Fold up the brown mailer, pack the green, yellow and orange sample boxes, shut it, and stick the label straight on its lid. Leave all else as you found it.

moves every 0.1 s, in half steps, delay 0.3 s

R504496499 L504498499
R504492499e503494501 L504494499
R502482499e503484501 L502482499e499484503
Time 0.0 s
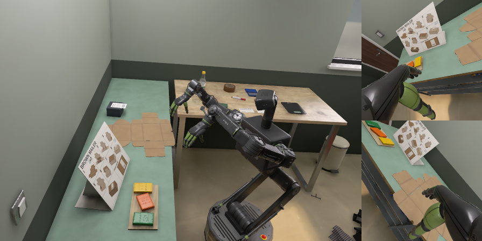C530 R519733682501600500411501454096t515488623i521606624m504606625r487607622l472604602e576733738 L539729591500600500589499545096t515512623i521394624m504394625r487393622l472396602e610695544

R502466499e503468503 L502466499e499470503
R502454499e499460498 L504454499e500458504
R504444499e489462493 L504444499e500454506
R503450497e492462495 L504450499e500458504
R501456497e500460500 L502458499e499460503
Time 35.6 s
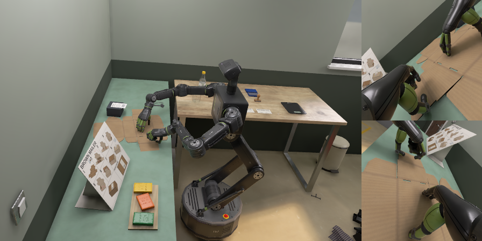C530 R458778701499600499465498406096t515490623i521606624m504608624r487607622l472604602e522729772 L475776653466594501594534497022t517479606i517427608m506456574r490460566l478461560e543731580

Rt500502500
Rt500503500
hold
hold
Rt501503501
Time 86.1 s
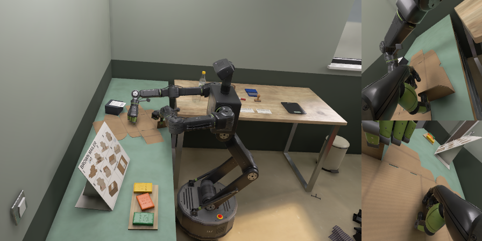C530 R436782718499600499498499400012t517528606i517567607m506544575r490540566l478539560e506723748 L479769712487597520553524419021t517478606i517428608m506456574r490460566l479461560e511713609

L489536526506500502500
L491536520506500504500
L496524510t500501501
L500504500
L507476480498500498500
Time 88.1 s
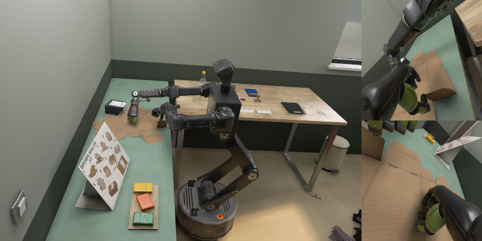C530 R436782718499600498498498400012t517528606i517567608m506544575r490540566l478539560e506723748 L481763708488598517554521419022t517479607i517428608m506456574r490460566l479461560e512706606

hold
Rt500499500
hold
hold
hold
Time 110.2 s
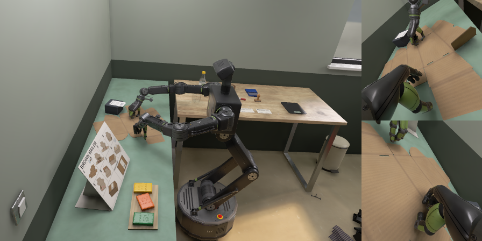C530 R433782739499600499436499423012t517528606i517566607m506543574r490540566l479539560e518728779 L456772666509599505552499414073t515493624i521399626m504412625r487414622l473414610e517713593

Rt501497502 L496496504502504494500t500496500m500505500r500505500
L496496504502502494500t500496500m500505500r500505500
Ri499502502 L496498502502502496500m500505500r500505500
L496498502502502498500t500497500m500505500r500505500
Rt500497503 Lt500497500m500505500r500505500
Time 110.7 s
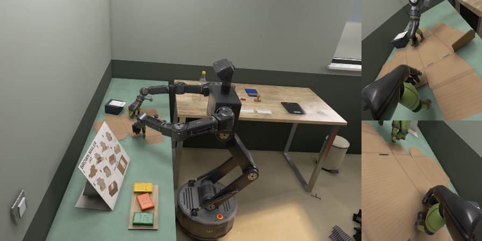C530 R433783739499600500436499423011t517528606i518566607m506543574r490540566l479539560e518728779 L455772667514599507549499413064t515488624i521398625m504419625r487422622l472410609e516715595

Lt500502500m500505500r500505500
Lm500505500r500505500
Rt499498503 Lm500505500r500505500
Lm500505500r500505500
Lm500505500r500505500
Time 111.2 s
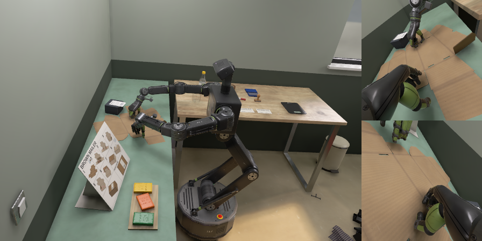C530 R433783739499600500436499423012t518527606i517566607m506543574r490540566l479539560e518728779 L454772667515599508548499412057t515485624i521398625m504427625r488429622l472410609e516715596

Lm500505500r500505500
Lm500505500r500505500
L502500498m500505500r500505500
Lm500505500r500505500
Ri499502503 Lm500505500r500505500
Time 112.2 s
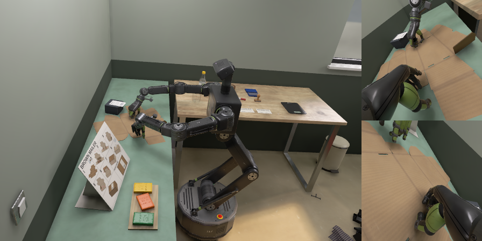C530 R433783739499600499436499423012t517528606i517566607m506543574r490540566l479539560e518728779 L455772667515599508548499413053t515487624i521398625m504442626r488443622l472410609e516715596

Lt500488498i500505501m500502498r500479500
Lt500494500i500503500m500503500r500497500l500505500
Lt500495500i500504500r500506500l501505500
Rt500498502 Lt500497501i500503500r500507499l500504500
Li500504500r500507499l500499499
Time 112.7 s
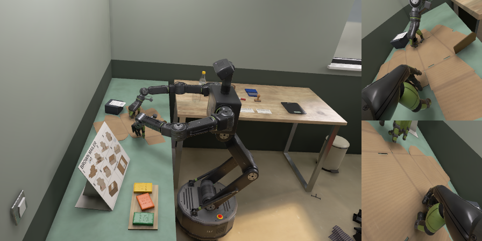C530 R433782739499600499436499423012t517528607i517566608m506543574r490540566l479539560e518728779 L455772667515599508548499413043t515482624i521400626m504447625r487437622l472409609e516715596

Rt500497502 L502510494t500496500i500504500r500504499l500497498
L509534480500498500500t499496500l500496498
Ri499503503 L513546477t499495500i501503500l500492498
L511538486i501503500r500501500l500491498
L506522500t500495500i500503500
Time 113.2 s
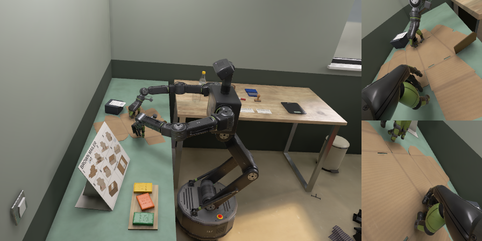C530 R433783739499600499436499423012t518528606i517566607m506543574r490540566l479539560e518728779 L455774666515599508549499413033t516477624i520406626m504450626r487447621l472418611e517717594

Rt500498502 L508522500t500495500i500504500
L510522500496500496500t500495500i500505500
Lt501495500i500505500
Rt500498502 Lt501495500i500506500
Lt501496500i500506500
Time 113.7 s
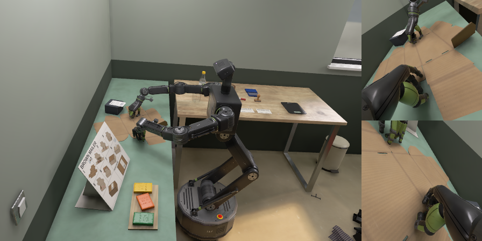C530 R433783739499600499436499423012t517527606i517566607m506543574r490540566l479539560e518728779 L457778664514599509550501413025t514471625i521409625m505452624r487449621l472411609e518719592

Lt500496500i499506500
Ri499504504 Lt500495499i499506500
Lt500495500i499506501
Li500506501
Lt500497500
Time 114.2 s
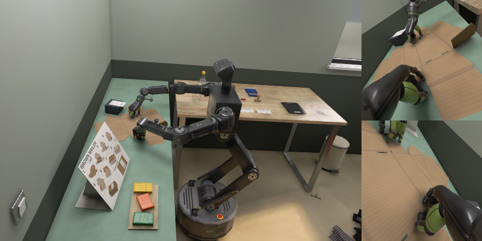C530 R433783739499600499436499423012t517527606i517566607m506543574r490540566l479539560e518728779 L457778664514599509550501413017t515465625i522414625m505452624r487449621l472411609e518719592

Rt501499501 Lt500496500i500505500
Lt500496500i500505500
Li500505500
Li500504500
Li500504500
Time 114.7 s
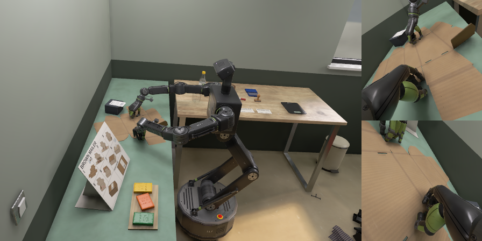C530 R433782739499600499436499423013t517527606i517566608m506543574r490540566l479539560e518728779 L457778664514599510550502413007t515460625i521423625m505452624r487449621l472411609e518719592

Li500504500
Li500504500
Rt500500502 Li500504500
Li500504500
Li500504500
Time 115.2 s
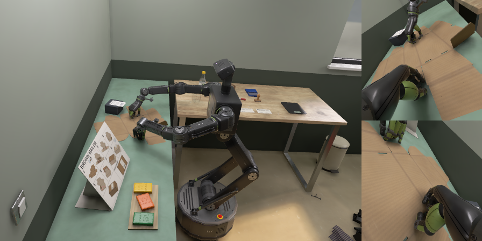C530 R433783738499600499436498423013t518527606i517567607m506543574r490540566l479539560e518728779 L457778664514599508550500413003t515459625i521430625m505451624r487449621l472411609e518719593

Li500504500
Li500504500
Rt499499501 Li500504500
Li500504500
Li500504500
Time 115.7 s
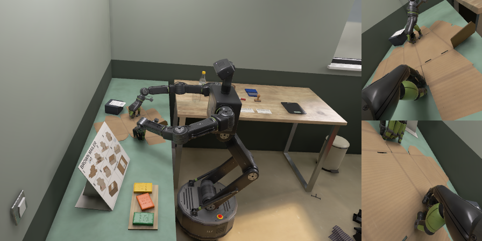C530 R433782739499600499436499423012t518528606i517567608m506543574r490540566l479539560e518728779 L457778664514599508549500413000t515459625i521436625m505451624r487449621l472411609e518719593

Li500504500
Li500504500
Li500505500
Rt501498501 Li500505500
Li500505500
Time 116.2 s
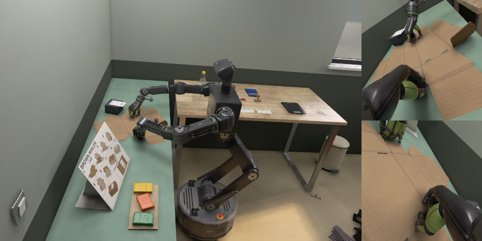C530 R433783739499600499436499423012t517528606i517566607m506543574r490540566l479539560e518728779 L457778664514599508549500413000t515459625i521442625m505451624r487449621l472411609e518719593

Lt500492497i499503499m499500500
Lt502479491i499509496m500503499l501499500
Lt504468484i499514493m500506497l501500500
Lt504468483i499515492m501507497
Rt500500502 Lt504471484
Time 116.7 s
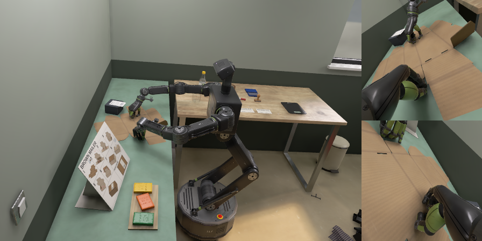C530 R433783739499600499436499423013t517527606i517566607m506543574r490540566l479539560e518728779 L457778664514599508549500413000t515459625i521447626m504451624r487449621l472411609e518719593

Lt504474486
Rt500500501 Li497516493
hold
Lt503475486
hold
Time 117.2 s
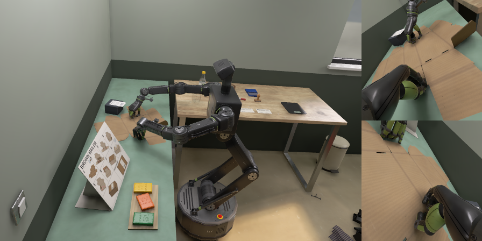C530 R433783739499600499436498423012t518528606i517567608m506543574r490540566l479539560e518728779 L457779664514599508549500413000t516451622i523446625m505453623r488450620l472411609e518719593

Rt500499502i499504505 Lt502481490i494513495m500503499
Ri498504505 Lt501490494i495508497m499501500l501500500
Lt499498498i497504498m499499501l501499500
Rt500499501 Lt499506501i499501500m499497503
Li499501500m499497502
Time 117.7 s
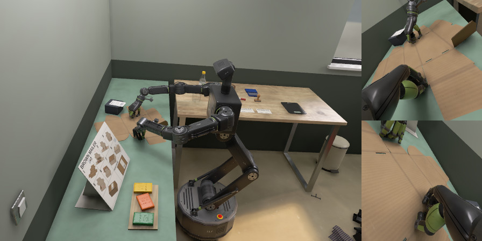C530 R433783739499600499436498423012t517528606i517566607m506543574r490540566l479539560e518728779 L457779664514599508549500413000t515448622i524446625m505453623r488451620l472411609e518719593

Lt499504500i499500500
Lt499504500
hold
Li500500501m499495503
hold
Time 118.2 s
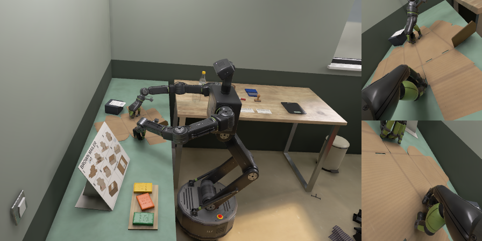C530 R433782738499600499436498423012t517528606i517566608m506543574r490540566l479539560e518728779 L457779664514599508549500413000t515452621i523446626m504454623r488451620l472411609e518719593

Li500499501
Lt498503501
hold
Lt498503500
Ri499505504 Li501498500
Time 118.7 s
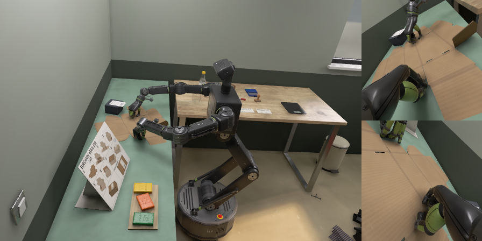C530 R433782739499600499436498423012t517528606i517566608m506543574r490540566l479539560e518728779 L457778664514599509549500413000t515453621i523446626m504454623r488451620l472411609e518719593

hold
Lt498503501
hold
Lt498503501m498495503
Ri498504504
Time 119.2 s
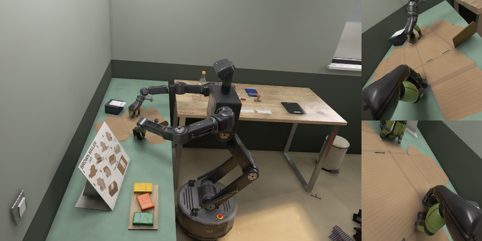C530 R433782739499600499436498423012t517528606i517566608m506543574r490540566l479539560e518728779 L457779664514599509549500413000t515453620i523446626m504454623r488451620l472411609e518719593

hold
hold
Lt499503501
hold
Li500499501
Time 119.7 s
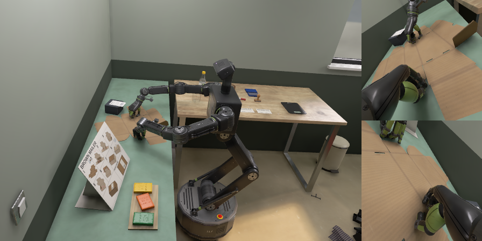C530 R433783739499600499436498423012t517528606i517567608m506543574r490540566l479539560e518728779 L457779664514599508549500413000t515453620i523446626m503454623r488451620l472411609e518719593

hold
hold
Lm499495503
hold
hold
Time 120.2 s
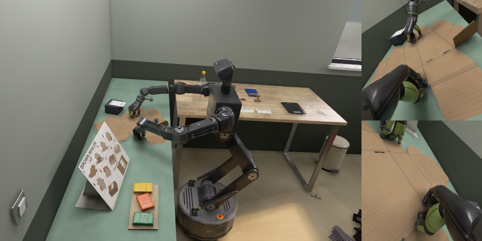C530 R433782739499600499436498423012t517528606i517567608m506543574r490540566l479539560e518728779 L457779664514599508549500413000t515454621i523446626m503454623r488451620l472411609e518719593

Ri499503504
Li500499500
hold
hold
hold
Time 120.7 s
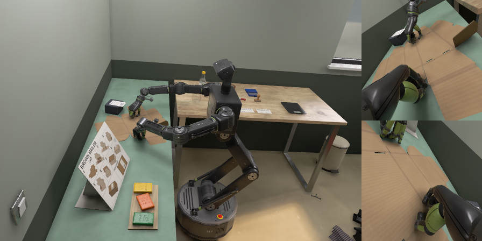C530 R433782739499600499436498423012t517528606i517567608m506543574r490540566l479539560e518728779 L457779664514599508549500413000t515454621i523446626m503454623r488451620l472411609e518719593

hold
hold
hold
hold
hold
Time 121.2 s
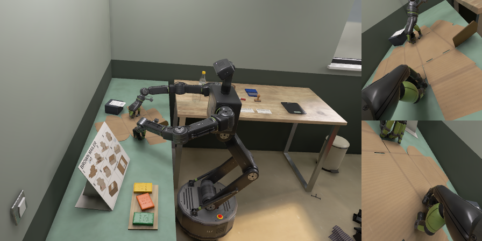C530 R433782738499600499436498423012t517528606i517567608m506543574r490540566l479539560e518728779 L457779664514599508549500413000t515454621i523446626m503454623r488451620l472411609e518719593

Li499500500
hold
hold
hold
hold
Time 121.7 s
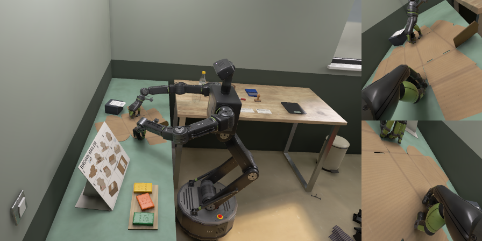C530 R433783739499600499436498423012t517528606i517566608m506543574r490540566l479539560e518728779 L457779664514599508549500413000t515454621i523446626m503454623r488451620l472411609e518719593

hold
hold
hold
hold
hold
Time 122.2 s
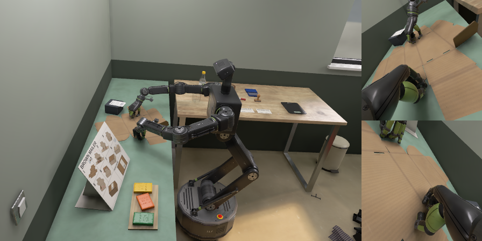C530 R433783739499600499436498423012t517528606i517566608m506543574r490540566l479539560e518728779 L457779664514599508549500413000t515454621i523446626m503454623r488451620l472411609e518719593

hold
hold
hold
hold
hold
